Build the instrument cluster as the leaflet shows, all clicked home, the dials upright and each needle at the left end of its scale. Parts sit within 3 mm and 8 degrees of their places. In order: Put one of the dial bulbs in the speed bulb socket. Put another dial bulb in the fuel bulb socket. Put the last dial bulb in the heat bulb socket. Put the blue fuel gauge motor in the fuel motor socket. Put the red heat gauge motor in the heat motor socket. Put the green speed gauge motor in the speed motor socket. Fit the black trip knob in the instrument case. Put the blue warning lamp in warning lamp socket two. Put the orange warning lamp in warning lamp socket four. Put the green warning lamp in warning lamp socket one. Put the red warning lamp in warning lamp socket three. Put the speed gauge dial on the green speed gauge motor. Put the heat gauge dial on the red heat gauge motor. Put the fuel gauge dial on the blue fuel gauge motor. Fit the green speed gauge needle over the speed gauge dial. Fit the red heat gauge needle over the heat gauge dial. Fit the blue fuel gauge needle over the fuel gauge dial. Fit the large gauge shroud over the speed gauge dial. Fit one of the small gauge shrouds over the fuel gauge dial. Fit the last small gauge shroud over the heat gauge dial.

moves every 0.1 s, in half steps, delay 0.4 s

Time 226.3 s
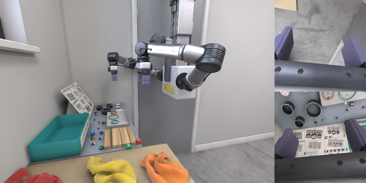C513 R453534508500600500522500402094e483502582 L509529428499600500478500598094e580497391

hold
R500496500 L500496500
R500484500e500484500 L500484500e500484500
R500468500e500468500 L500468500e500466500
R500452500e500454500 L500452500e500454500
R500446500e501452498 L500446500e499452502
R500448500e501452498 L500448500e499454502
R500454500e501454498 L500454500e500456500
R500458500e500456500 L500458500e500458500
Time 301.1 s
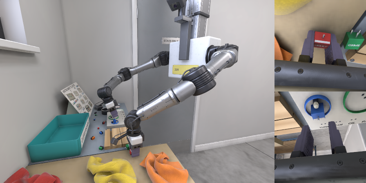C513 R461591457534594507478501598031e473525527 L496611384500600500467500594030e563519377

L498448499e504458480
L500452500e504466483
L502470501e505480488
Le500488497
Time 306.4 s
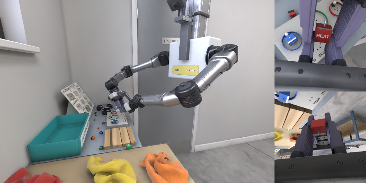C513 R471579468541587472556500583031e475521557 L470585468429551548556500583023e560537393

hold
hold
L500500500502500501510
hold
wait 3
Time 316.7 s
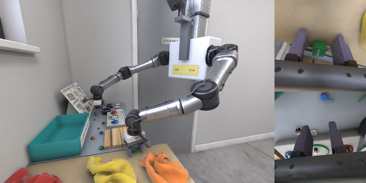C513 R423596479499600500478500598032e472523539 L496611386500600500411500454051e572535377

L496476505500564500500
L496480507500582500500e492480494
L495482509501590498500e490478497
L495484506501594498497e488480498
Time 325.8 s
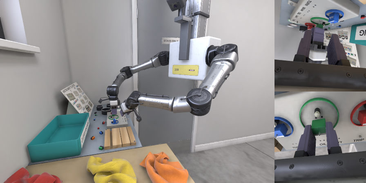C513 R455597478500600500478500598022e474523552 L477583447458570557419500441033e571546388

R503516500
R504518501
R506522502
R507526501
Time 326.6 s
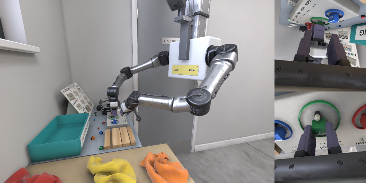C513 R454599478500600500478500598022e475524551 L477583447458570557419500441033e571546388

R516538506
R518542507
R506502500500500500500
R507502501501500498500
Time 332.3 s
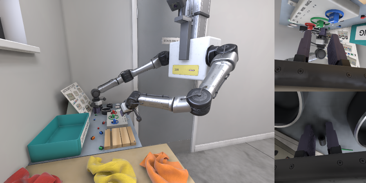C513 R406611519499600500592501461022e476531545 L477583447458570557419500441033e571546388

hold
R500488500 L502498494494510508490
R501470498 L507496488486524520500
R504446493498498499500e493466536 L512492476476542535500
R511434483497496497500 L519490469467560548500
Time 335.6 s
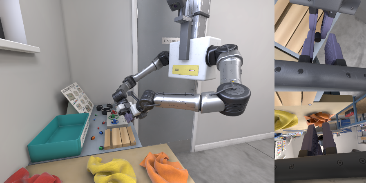C513 R491585420542571443581500559012e483544527 L494576417458571557581500559023e590535364

B501502485
B501503473
B502504462
B502505451
B502506442
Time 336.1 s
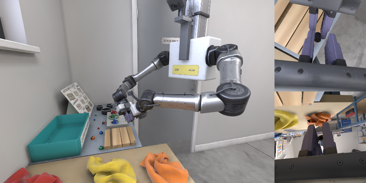C513 R490585421541571443581500558012e483544528 L493576418459571557581500558023e589535364

B502508434
B503509427
B502510422
B502510418
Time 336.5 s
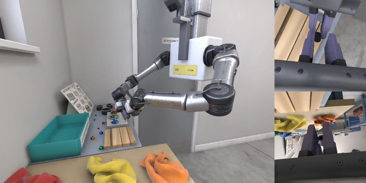C513 R483585433534571438588500548012e487544538 L486576429466571562587500549023e577535365

B501510416
B500510416
B500510417
B500510420
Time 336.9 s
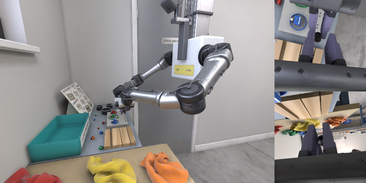C513 R475585455521571432596500529012e501544557 L477576452479571567596500529023e554535369

B499509425
B498508431
B498507439
B498506448
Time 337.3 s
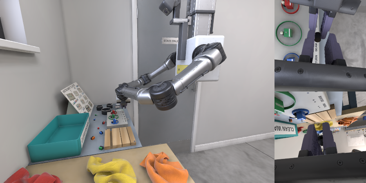C513 R473585483504571429600499506012e521544575 L474576479496571570600500506023e528535380

B498505457
B499504468
B499502479
B499501490
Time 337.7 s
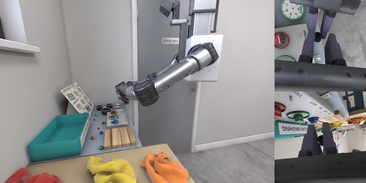C513 R477585507489571430599500485012e547544588 L477576503511571570599500485023e508535397

hold
hold
hold
hold
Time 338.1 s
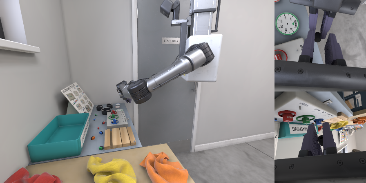C513 R480585515485571431598500478012e555544591 L480576510515571569598500478023e503535403

hold
hold
L497506507
L496512515
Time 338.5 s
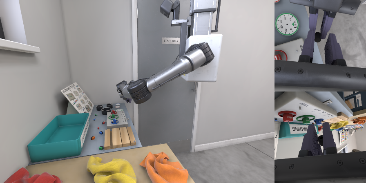C513 R480585514485571431598500478012e555544591 L480576510515571569598500478023e503535403

L498516516
L502512512500500500477
L503508506
hold
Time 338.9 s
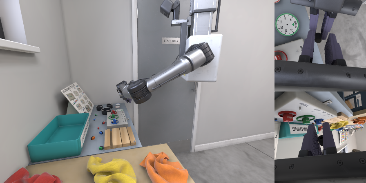C513 R480585514485571431598500478012e555544591 L479577511515571569598500478023e503536403

hold
hold
hold
hold
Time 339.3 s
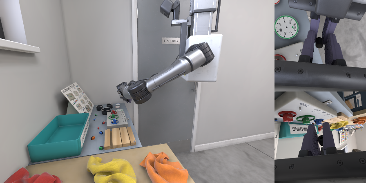C513 R480585514485571431598500478012e555544591 L479579513515571569598500478019e503537406

hold
R500500500500500500510
hold
hold
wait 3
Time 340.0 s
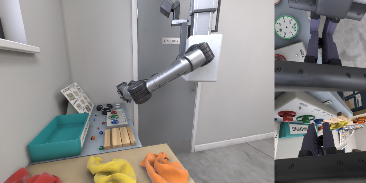C513 R480585514485571431598500478012e555544591 L479579513515571569598500478011e503537406

R501498506
R504496516
R499492531 L496504499494500501500
R487488545 L487514496481500505500
R453482550 L472528490459498508500
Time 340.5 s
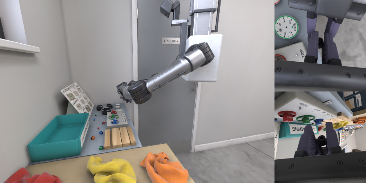C513 R480585514485571431598500478022e555544591 L479579513515571569598500478011e503537406

R414480546 L453542483433496514500
R386478536 L442550477420494518500
R375480531 L439552473416494521500
R392484525 L454548477432496517500
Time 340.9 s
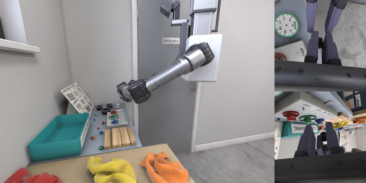C513 R479584520485571431598500478022e556543593 L479580512515575565598500478011e502536407

R422490518 L472542486455498511500e504486578
R457496509 L489532492479498505500
R482498503 L497522496
L500514498
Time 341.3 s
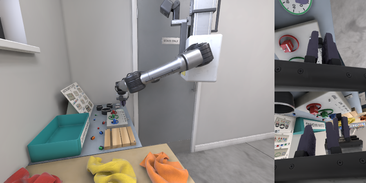C513 R459580528485570431598499478022e544538583 L468590508504598521598500482011e497526425

hold
hold
hold
hold
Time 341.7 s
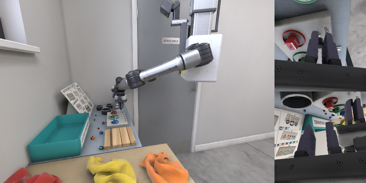C513 R448578530485570431598499479022e535533574 L464597506499600500599501483011e498525436

L500502500
L500504500
L502508500
L502510500
L500512500
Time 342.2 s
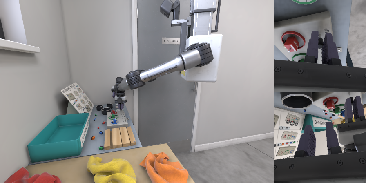C513 R448578530485571431598500478022e535533574 L464598506499600500599501483011e498526436

L500512500
L500512500
L500512500
L502512500
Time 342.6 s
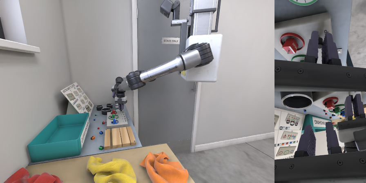C513 R448578530485571431598500478022e535533574 L465599506499600500599501483011e498526436

L504512499
L504516497
L506520497
R502502500 L507524495500500500500
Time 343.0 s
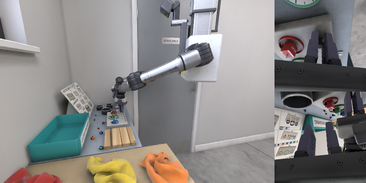C513 R448578530485571431598500478022e535533574 L464601506499600500599501483011e499528437

L509528495
L511532494
L511536492
L513540492
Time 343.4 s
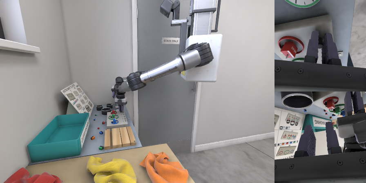C513 R447578530485571431598500478022e535533574 L464602506499600500599501483011e499528437

L506502499
hold
hold
hold
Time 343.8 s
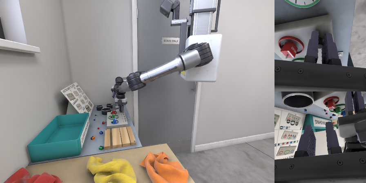C513 R447578530485571431598500478022e535533573 L464602506498600499599502483011e499528437

hold
hold
L502502500500500500500
hold
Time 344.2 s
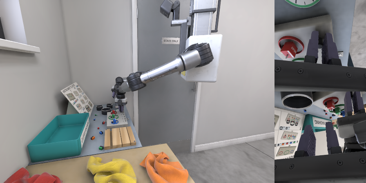C513 R447578530485571431598500478022e535533574 L464602506498600500599502483011e499528437

hold
hold
L500500500
hold
hold
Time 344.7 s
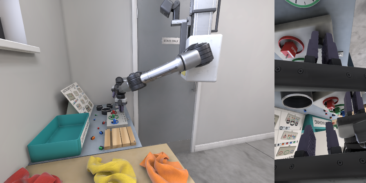C513 R448578530485571431598500478022e535533574 L464602506498600500599502483011e499528437

hold
L500500500500500500511
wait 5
L502498500
L504486499
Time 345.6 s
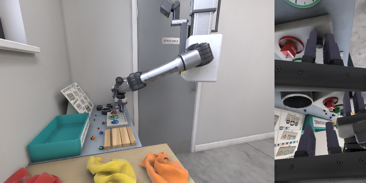C513 R448578530485571431598500478022e535533574 L464602506498600500599502483022e499528437

L504472497500498500500
L496456486500486500500
L489450469500470498507
L479464441500442500500
L473484415500418500500
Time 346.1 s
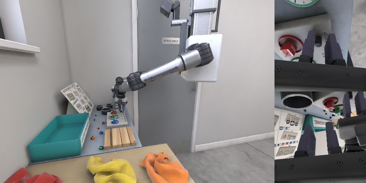C513 R448578530485571431598500478022e535533574 L465600506498600500599502483022e499528436

L468500400500402500500e497500415
L468504398502396500500e501500415
L466504396502394500500
L466506394500394500500
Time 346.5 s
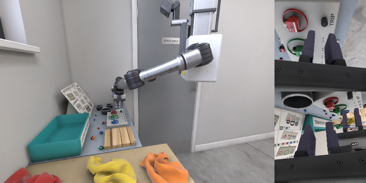C513 R447578530485571431598500478022e535533574 L462592497498600500599502513024e496524428

L468506394500394498500
L466504396500394500500
L466504396500394500500e516500435
L466504394500394500500e515496439
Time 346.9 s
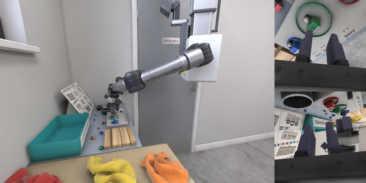C513 R448578530485571431598500478022e535533574 L455592473499600500558501581029e498525407

L466506394500394500500e518496443
L466508398500398500500
L473518413500412500500
L478528433500432500500
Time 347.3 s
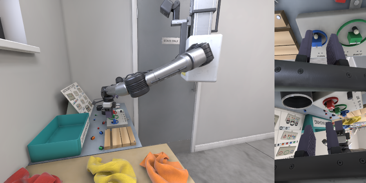C513 R448578530485571431598500478022e535533574 L448593452500600500487500599029e501526393

L488532461498460500500
L494526485498482500500
L500516500
hold
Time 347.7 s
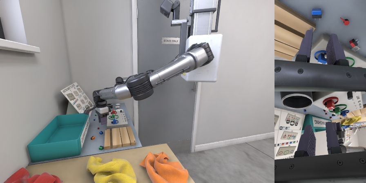C513 R448578530485571431598500478022e535533574 L443596435501600500435500576029e504526387

L500500500
hold
L498502498
L493510495500498502500
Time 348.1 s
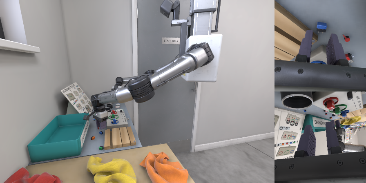C513 R448578530485571431598500478022e535533574 L442600431501600500425501567029e505529387

L488520490502496502500
L488536490
L491546491500496500500
L495542497
L498528498500498502471
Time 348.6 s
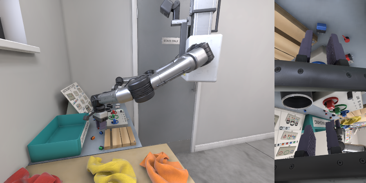C513 R448578530485571431598500478022e535533574 L441602431500600500425500566029e505530388

L498512500
L500504498
hold
hold
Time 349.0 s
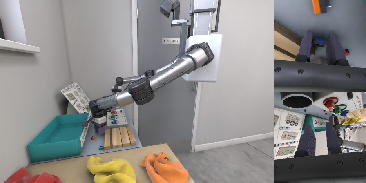C513 R448578530485571431598500478022e535533574 L439610429500600500423500564029e505534392

hold
L500500500
hold
hold
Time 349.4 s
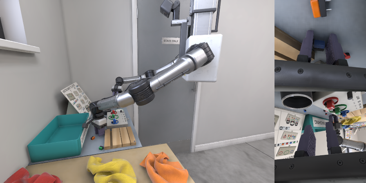C513 R448578530485571431598500478022e535533574 L439611429499600500423499564022e506534392

hold
L500496500
L500492500
L498486498500492500500
L494484499500478500500
L487486496500454500500e493490505
L483492495500436500500
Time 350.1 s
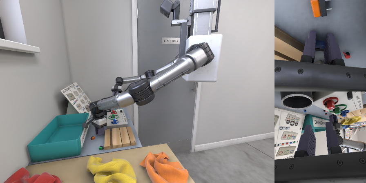C513 R448578530485571431598500478022e535533574 L439610429499600500423499564019e505534391

L483500495500438500500
L489508496500452500500
L495514497498472500500
L498516498
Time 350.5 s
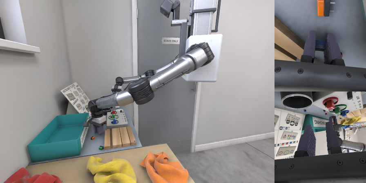C513 R448578530485571431598500478022e535533574 L437607428499600500408499540019e505532392

L498512500
L500508500
hold
hold
